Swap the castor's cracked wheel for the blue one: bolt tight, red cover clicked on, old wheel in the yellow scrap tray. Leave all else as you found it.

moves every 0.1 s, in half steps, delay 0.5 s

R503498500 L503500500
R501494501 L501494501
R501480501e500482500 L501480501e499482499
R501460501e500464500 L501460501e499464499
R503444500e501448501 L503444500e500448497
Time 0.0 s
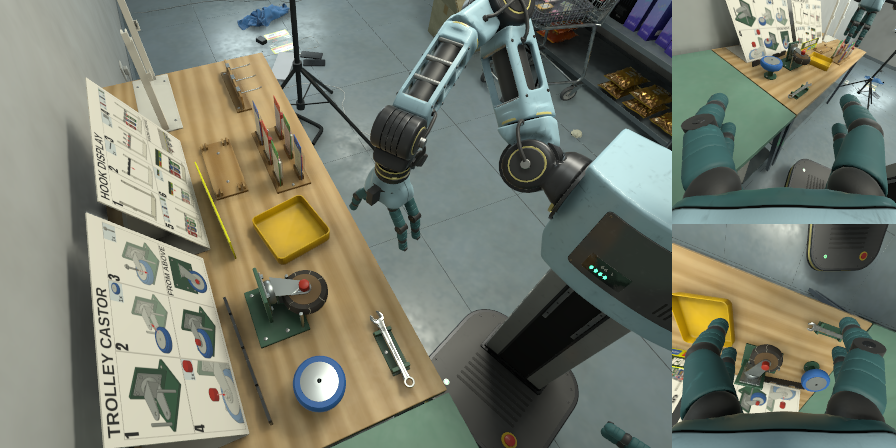C554 R526663372500600500569500427112t519434631i519566631m481566631r481434631e572590430 L593664262418531549545481587112t519566631i519434631m481434631r481566631e684696272

R503438500e503444500 L503438500e498444496
R503440500e503446500 L503440500e498444496
R503450500e500448500 L503450500e502448504
R503468500e497458500 L501468501e505460510
L501486501
hold
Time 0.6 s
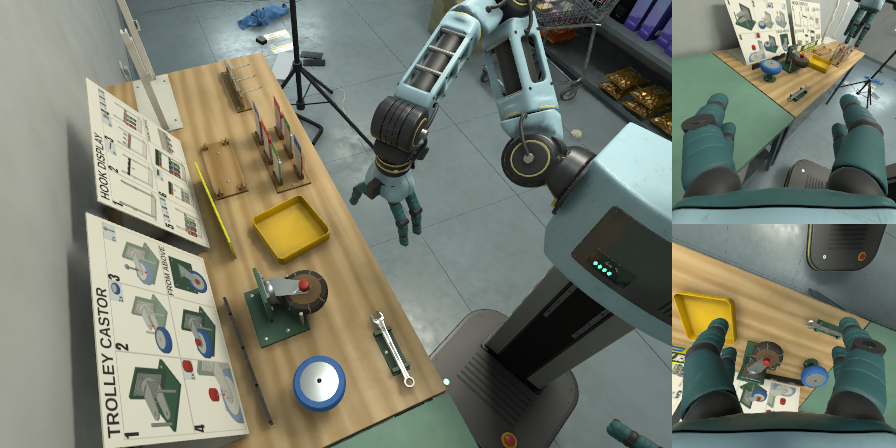C554 R526656372500600500569500427112t519434631i519566631m481566631r481434631e572583430 L593657262418531549545481587112t519566631i519434631m481434631r481566631e683689271

R501498501
hold
L503498500
hold
B500499499
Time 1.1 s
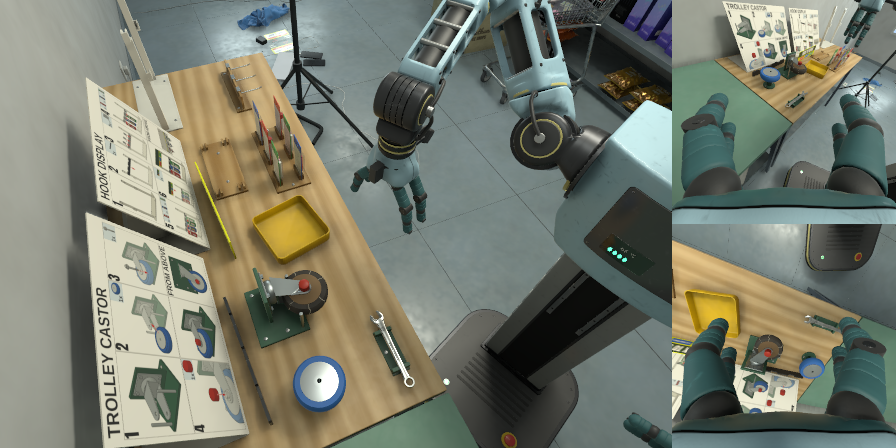C554 R526649372500600500569500427112t519434631i519566631m481566631r481434631e572576430 L593650262418531549545481587112t519566631i519434631m481434631r481566631e684682272

B500492495
B501482488
B501472481
B501463474
B500454468
B500447463
B500442460
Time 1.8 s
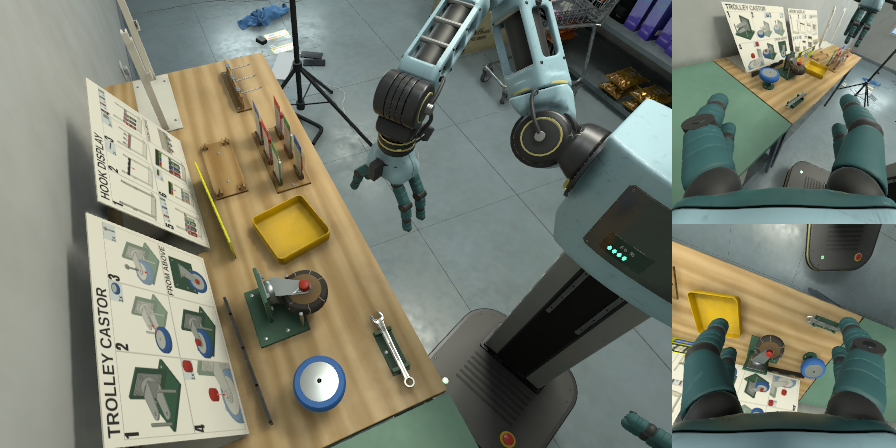C554 R525648375500600501567501426112t519434631i519566631m481566631r481434631e571576434 L590650264419531550546481587112t519566631i519434631m481434631r481566631e680682274

B501439458
B501437457
B500437456
B500439458
B500444461
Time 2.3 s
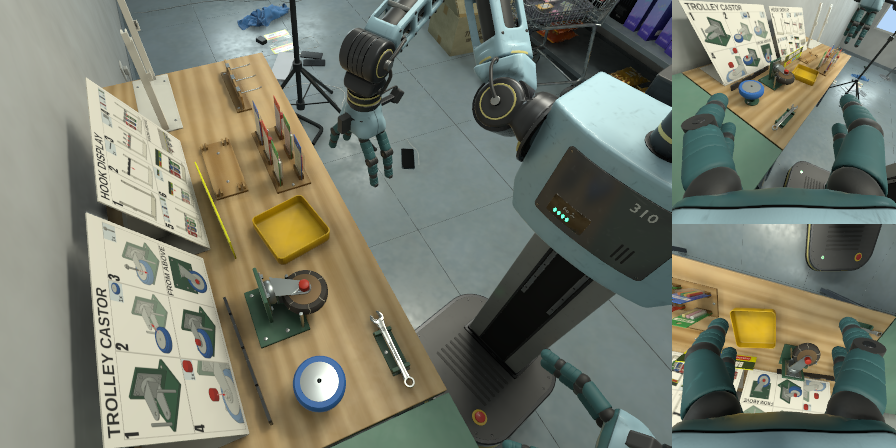C554 R512648408500600500558500419112t519434631i519566631m481566631r481434631e565576460 L563650290426531559556481580112t519566631i519434631m481434631r481566631e654682288

B501450465
B501457470
B501465476
B500475483
B500485490
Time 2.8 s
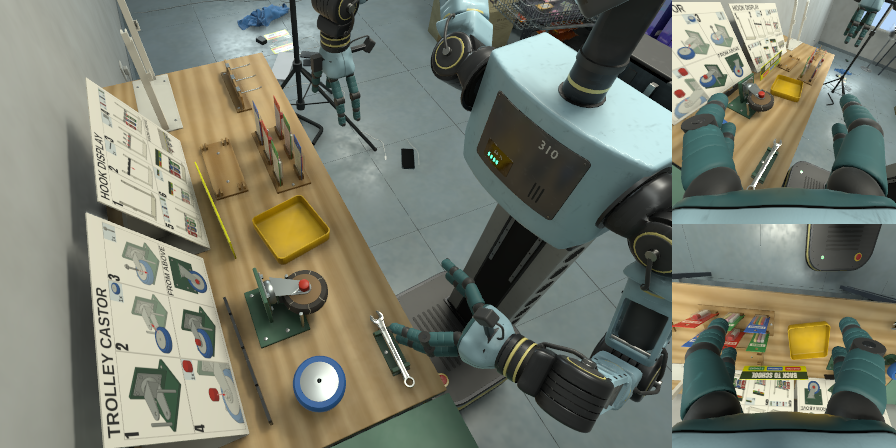C554 R501649452500600500545500411112t519434631i519566631m481566631r481434631e562576495 L533650328436532570568481571112t519566631i519434631m481434631r481566631e624682311

hold
hold
hold
hold
hold
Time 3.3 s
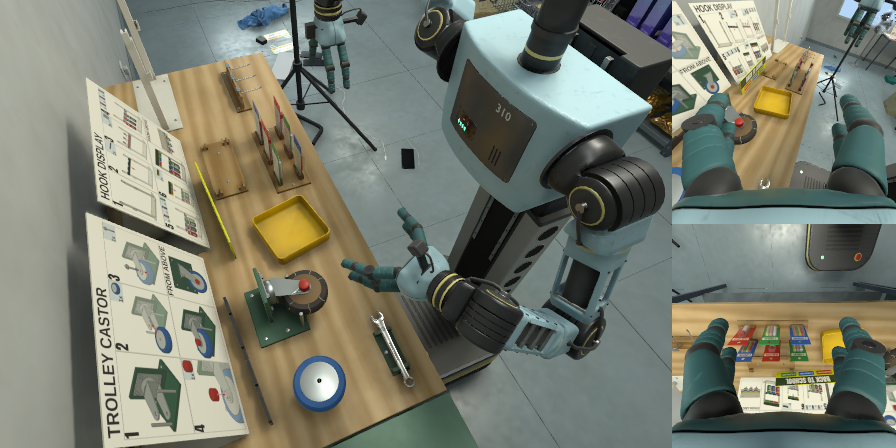C554 R498649475500600500538500407112t519434631i519566631m481566631r481434631e563576513 L521650349442532575574481565112t519566631i519434631m481434631r481566631e609682325

hold
hold
hold
hold
L503496503501502501500
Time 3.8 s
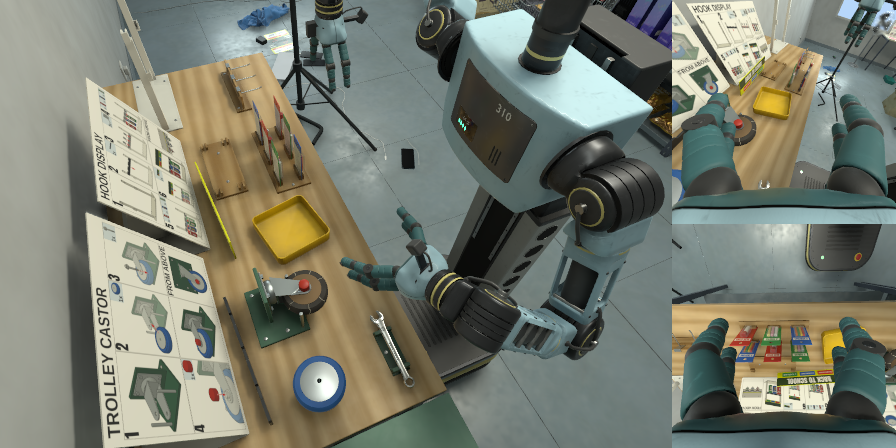C554 R499648475500600500538500407112t519434631i519566631m481566631r481434631e562576513 L521650349442531575574481565112t519566631i519434631m481434631r481566631e609682325

L502484513504506504500e497498492
L501466528510512509500e494494483
L502446545518520516500e489488471
L507426561526526519500e486484462
L515408573536534520500e482478451
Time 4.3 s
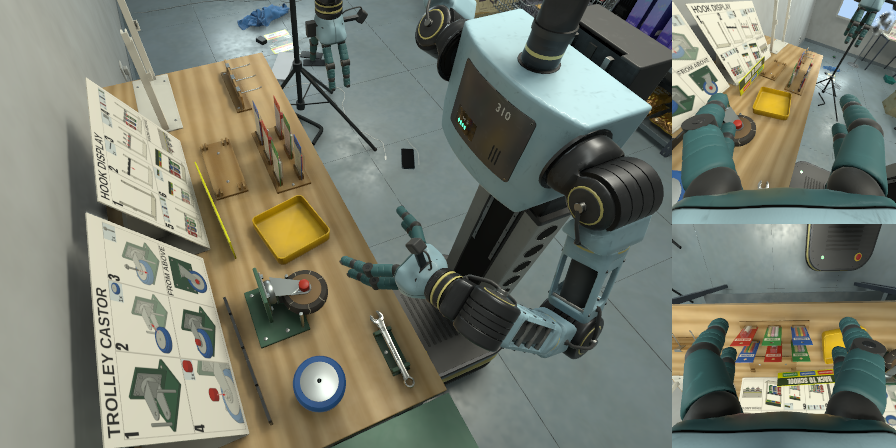C554 R499648475500600500538500407112t519434631i519566631m481566631r481434631e562576513 L521650349442531575574481565112t519566631i519434631m481434631r481566631e609682325

L523392578547538516500e480470441
L529382575557540509500e479462434
L527380565568540497500e478452429
L518384549574534481500e481442426
L494396527576524461500e484434423
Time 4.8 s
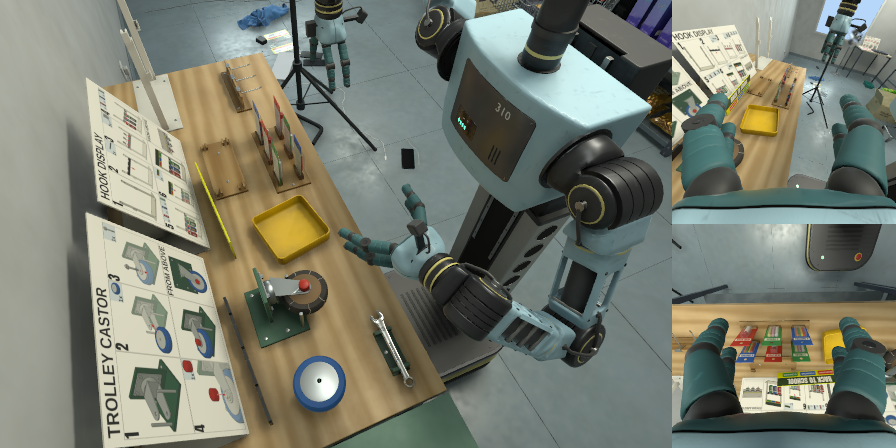C554 R499649475500600500538500407112t519434631i519566631m481566631r481434631e562576513 L522635361454512588586481548112t519566631i519434631m481434631r481566631e606679318

L459416500577510440500e490426423
L417444470576492423500e495420428
L374476433572470409500e503416435
L344512395563448398500e507414442
L335556363552432387500e515414448
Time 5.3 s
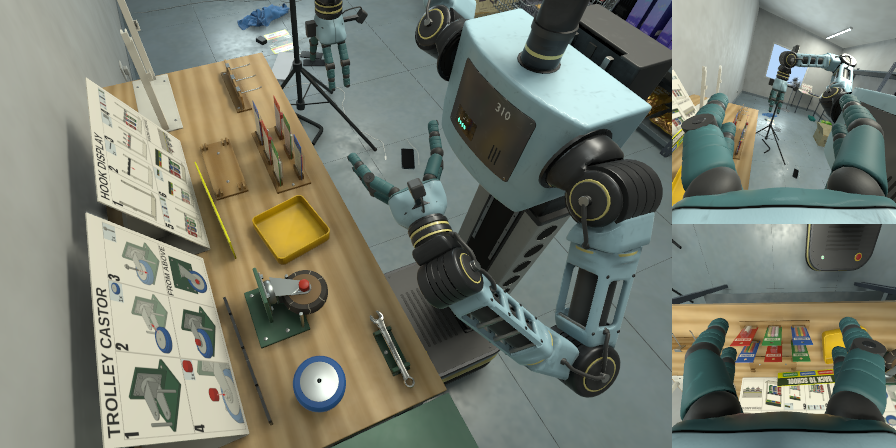C554 R499649475500600500538500407112t519434631i519566631m481566631r481434631e562576513 L525610373474470592590457511112t519566631i519434631m481434631r481566631e602668302

L350606341540424379500e519416455
L388650329530422373500e524416462
L440686331520426366500e528418469
L500704340512434362500e533422476
L560700357509444362500
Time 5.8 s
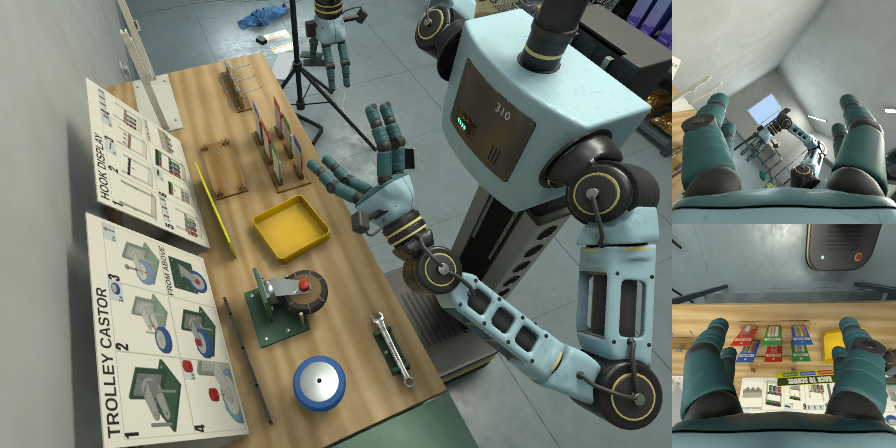C554 R499649475500600500538500407112t519434631i519566631m481566631r481434631e563576513 L496610354428466560540409496112t519566631i519434631m481434631r481566631e601650289

L611682379508454367500
L646650409511466372500
L666616435515474383500e537450496
L670582460518484394500e531456499
L660550479520490407500e528464499
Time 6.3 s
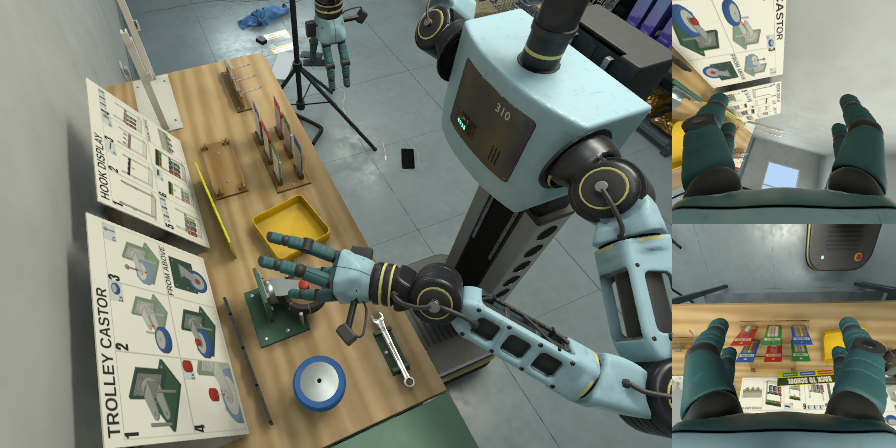C554 R499648475500600500538500407112t519434631i519566631m481566631r481434631e563576513 L487645322408535520462409483112t519566631i519434631m481434631r481566631e608634282

L644526494521496421500
L618510502520498437500
L591502504516500453500
L561496504511502470500
L536496503508502483500
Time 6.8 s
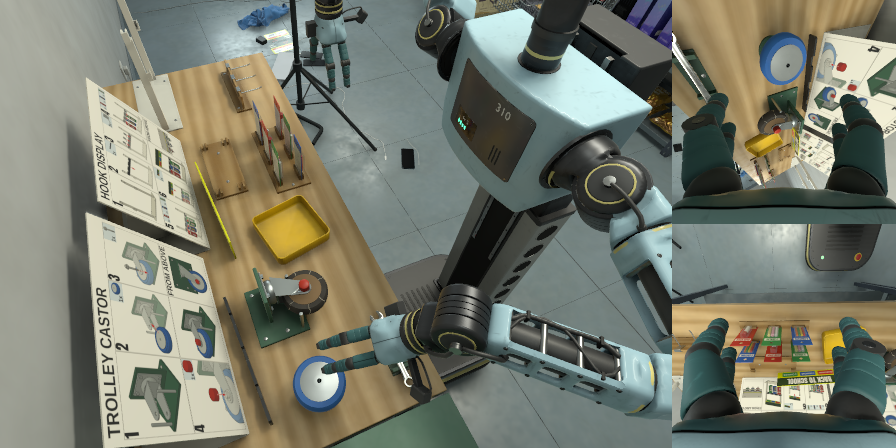C554 R499648475500600500538500407112t519434631i519566631m481566631r481434631e563576513 L523672308464592515412471463112t519566631i519434631m481434631r481566631e616623281

hold
hold
hold
hold
hold
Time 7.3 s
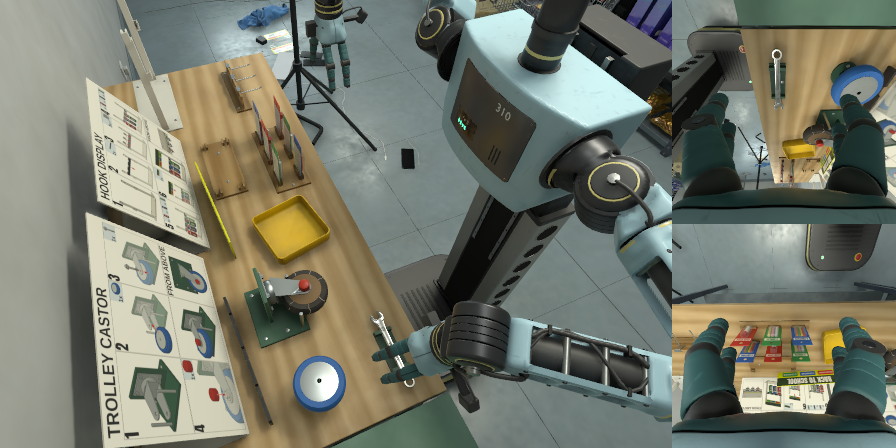C554 R499648475500600500538500407112t519434631i519566631m481566631r481434631e562576513 L538672309488596524408498462112t519566631i519434631m481434631r481566631e620620282

hold
L503498503
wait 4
R500502494494502500500
R496506480486504501500
R490512461473510500500
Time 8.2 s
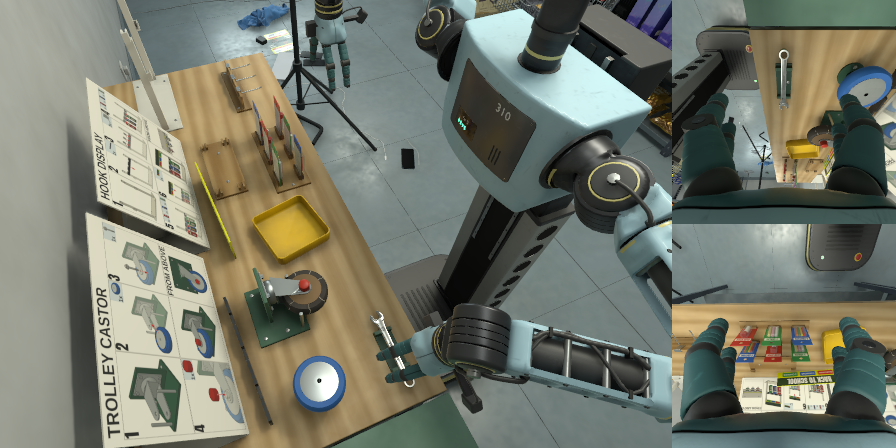C554 R499648475500600500538500407112t519434631i519566631m481566631r481434631e562576513 L539672309490596525407500462112t519566631i519434631m481434631r481566631e620620282

R486518438459516498500
R478518415445522495500e466550531
R471516392430528490500e456566539
R463508374419536485500e445582539
R457496358410542477500e435592535
R449484345404550466500e428600529
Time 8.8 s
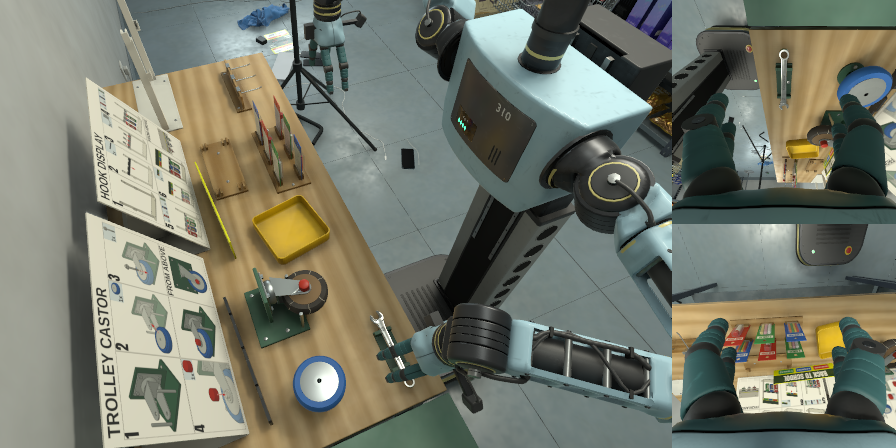C554 R497650469500599488533488406112t519434631i519566631m481566631r481434631e560579515 L539672309490596525407500462112t519566631i519434631m481434631r481566631e620620282

R442476338400554455500e414612517
R435472337401558439500e404618501
R430474336405560424500e395622485
R430486333412560409500e389624464
R436508330426558394500e383618439
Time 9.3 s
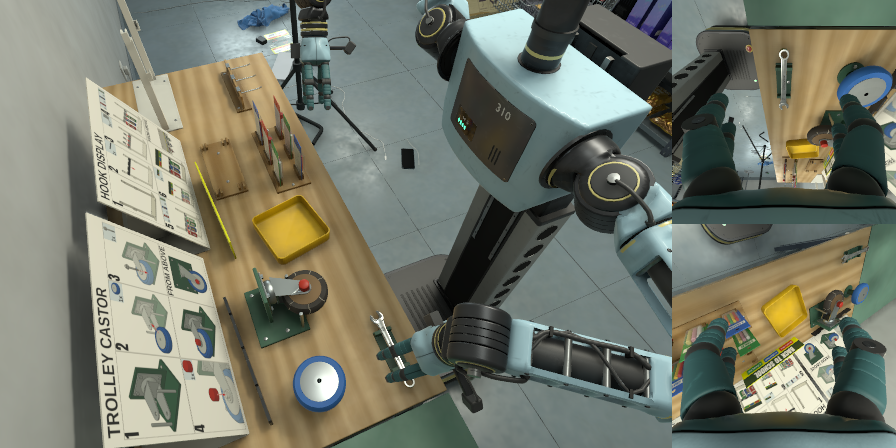C554 R488651437502572430499430428112t519434631i519566631m481566631r481434631e548595522 L539672309490596525407500462112t519566631i519434631m481434631r481566631e620620282

R450536321443552385500e380612412
R475570311462546379500e380596388
R508602304483540376500
R542628303505534379500
R555628312522532396500
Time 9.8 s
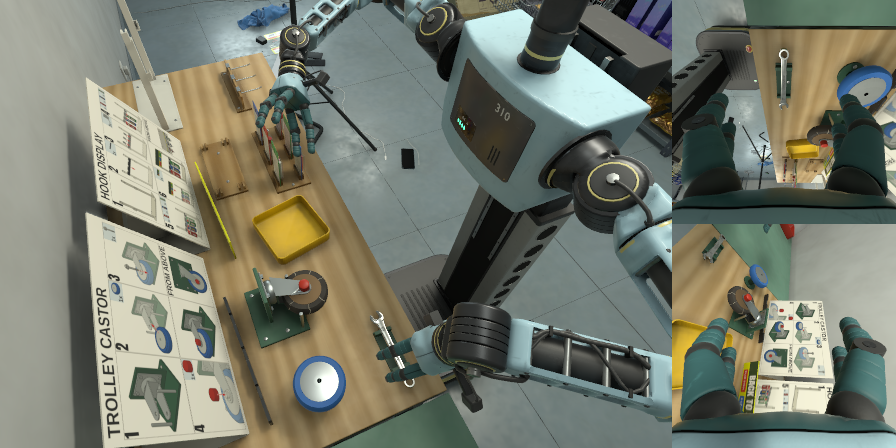C554 R473647402491518402432427493112t519434631i519566631m481566631r481434631e525621518 L539672309490596525407500462112t519566631i519434631m481434631r481566631e620620282

R539596327536536425500e427536325
R512548348550536457500e447524324
R509512372562526470500e465512327
R527500403569518463500e479494334
R544504443574522440500e488472348
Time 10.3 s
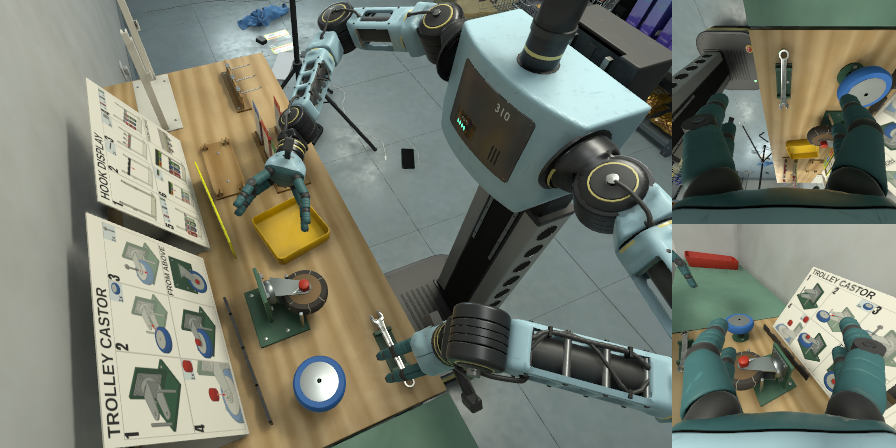C554 R475666365481521404402496518112t519434631i519566631m481566631r481434631e502638490 L539672309490596525407500462112t519566631i519434631m481434631r481566631e620620282

R549510485576542420500e493446366
R542506522575566412500e496422383
R535492545573582420500e501414401
R531474555571586435500e508410415
R529458557564580450500e512420427
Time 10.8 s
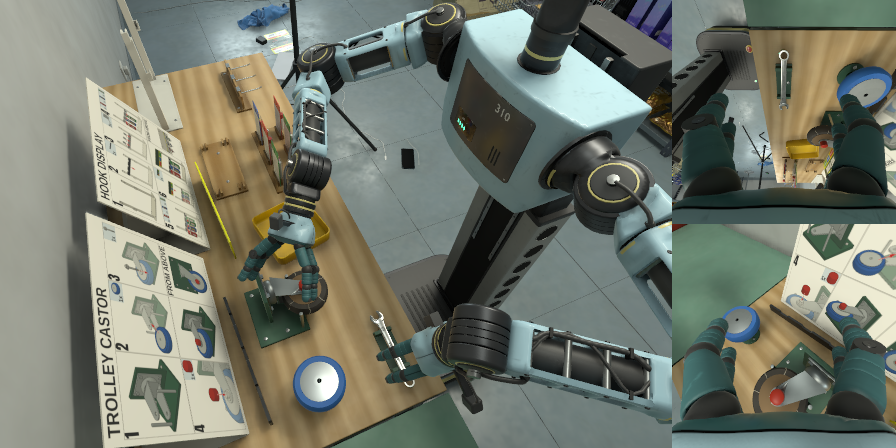C554 R478674339477565428410515541112t519434631i519566631m481566631r481434631e495640456 L539672309490596525407500462112t519566631i519434631m481434631r481566631e620620282

R529450551555568464500e514430440
R526452543546556474500e513448453
R520458532535542483500e515460463
R512470522524528489500e512476473
R508482512513516495500e508484485
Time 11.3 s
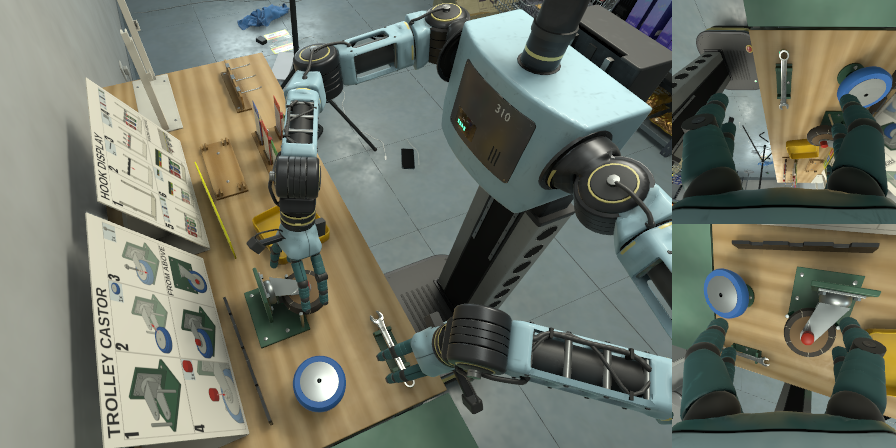C554 R486673347499597477458520589112t519434631i519566631m481566631r481434631e495624436 L539672309490596525407500462112t519566631i519434631m481434631r481566631e620620282

hold
hold
hold
hold
hold
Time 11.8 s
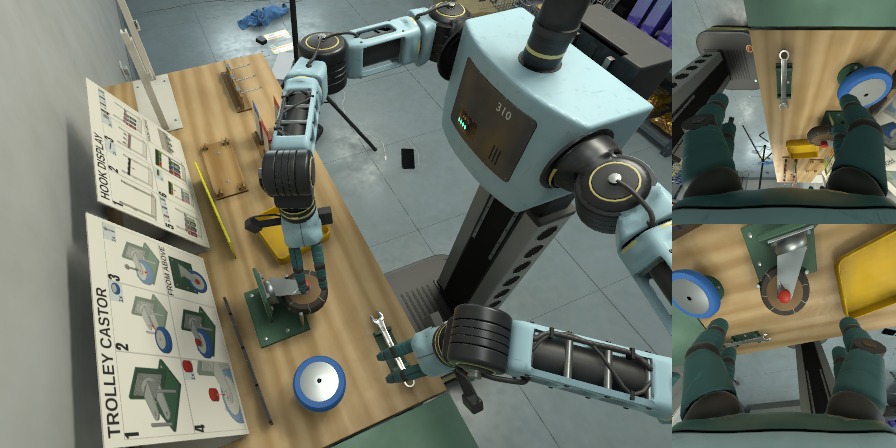C554 R490666354508600500488501599112t519434631i519566631m481566631r481434631e497615429 L539672309490596525407500462112t519566631i519434631m481434631r481566631e620619282

hold
R500498506
R502498507
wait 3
R503518503t500508500i500492500m500492500r500508500 L503516503t500492500i500508500m500508500r500492500
R503538503t500512500i500488500m500488500r500512500 L503534503t500488500i500512500m500512500r500488500
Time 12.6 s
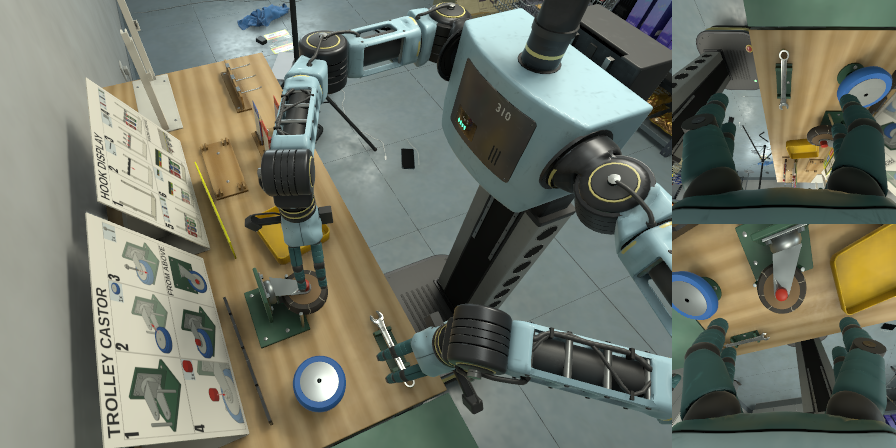C554 R490666354508600501489500599112t519434631i519566631m481566631r481434631e497615430 L539672309490596525407500462112t519566631i519434631m481434631r481566631e620619282

R503554503t500511500i500489500m500489500r500511500 L503552503t500489500i500511500m500511500r500488500
R502560504t500511500i500489500m500489500r500511500 L501558501t500489500i500511500m500511500r500489500
R502560504t500511500i500489500m500489500r500511500 L501560501497500500500t500489500i500511500m500511500r500489500
R502554504t500511500i500489500m500489500r500511500 L503560503t500489500i500511500m500511500r500489500
R503536503500500500500t500511500i500489500m500489500r500511500 L503560503t500489500i500511500m500511500r500489500
Rt500511500i500489500m500489500r500511500 L503560503t500489500i500511500m500511500r500489500
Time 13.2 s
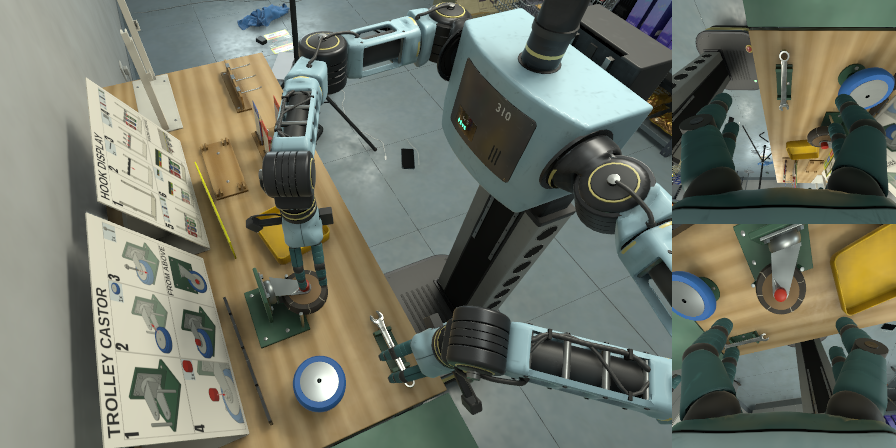C554 R490669354508600501489500599098t519443631i519557632m481557632r481442632e497618430 L539676309490596525407500462098t519557631i519442632m481442632r481558631e620620282

Rt500511500i500489500m500489500r500511500 L501558501t500489500i500511500m500511500r500489500
Rt500512500i500489500m500489500r500511500 L501550501t500488500i500511500m500511500r500489500
Rt500511500i500488500m500488500r500512500 L501534501t500488500i500512500m500512500r500488500
Rt500506500i500490500m500490500r500510500 Lt500494500i500512500m500512500r500488500
Rt500504499i500494499m500494499r500506499 L502504504t500495499i500506499m500506499r500494499
